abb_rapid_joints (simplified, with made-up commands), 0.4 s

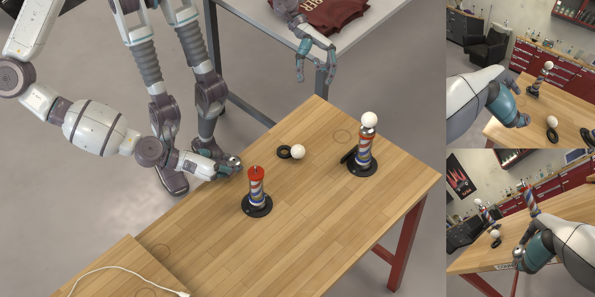R joints 36 50 -55 98 -28 8 133, 578 -98 16, 0 87 -50, 99 7 11, 22, tips 22 28 153, 22 87 155, 9 54 80. L joints 90 68 -122 135 157 72 -5, 534 231 153, 57 -52 -64, -67 -74 0, 39, tips 22 -17 154, 21 -98 155, 9 -54 93. Torso joints 486. Base. Camera 1676 -664 1565, -57 28 -77, 51 86 -6
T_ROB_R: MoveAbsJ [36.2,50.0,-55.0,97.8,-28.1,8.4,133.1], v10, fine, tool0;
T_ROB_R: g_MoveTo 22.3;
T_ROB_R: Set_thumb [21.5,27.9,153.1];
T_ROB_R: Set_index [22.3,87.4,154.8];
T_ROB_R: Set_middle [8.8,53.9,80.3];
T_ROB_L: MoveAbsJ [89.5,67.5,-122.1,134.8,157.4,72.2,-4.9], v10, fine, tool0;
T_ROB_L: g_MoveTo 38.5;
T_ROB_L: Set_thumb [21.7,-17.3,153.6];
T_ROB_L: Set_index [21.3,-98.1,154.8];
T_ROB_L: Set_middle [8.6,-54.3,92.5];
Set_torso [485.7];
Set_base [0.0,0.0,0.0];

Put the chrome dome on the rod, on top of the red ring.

T_ROB_R: MoveAbsJ [39.8,50.7,-57.8,98.2,-27.5,7.3,134.7], v60, fine, tool0;
T_ROB_R: g_MoveTo 8.9;
T_ROB_R: Set_thumb [21.5,31.9,152.1];
T_ROB_R: Set_index [22.3,82.4,153.8];
T_ROB_R: Set_middle [8.8,55.6,81.6];
T_ROB_L: Set_thumb [22.0,-16.6,153.6];
T_ROB_L: Set_index [21.3,-98.3,154.8];
T_ROB_L: Set_middle [8.6,-54.8,92.1];
Set_base [0.1,0.0,0.0];
